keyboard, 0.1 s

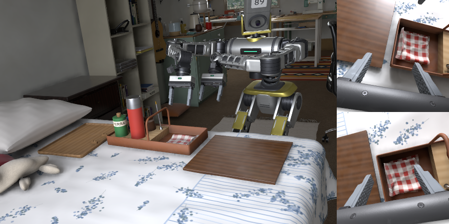R 5 427 1450, -21 90 -39, -88 0 48, 80. L 148 447 1546, -31 76 -57, -88 0 48, 80. Base. Camera 641, -3 30 95, 99 11 0

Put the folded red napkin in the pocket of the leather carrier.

esc
